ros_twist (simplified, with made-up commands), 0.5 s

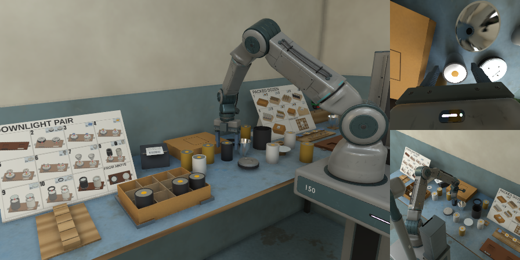R 114 -527 65, 0 1 -100, -44 90 1, 78. Base. Camera 862 371 469, -52 -81 -27, -84 55 -3

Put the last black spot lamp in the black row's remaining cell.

twist: {linear: {x: 0.001, y: 0.000, z: -0.003}, angular: {x: 0.00, y: 0.00, z: 0.00}}
gripper: {position: 0.038}
cmd_vel: {linear: {x: 0.000, y: 0.000}, angular: {z: 0.000}}
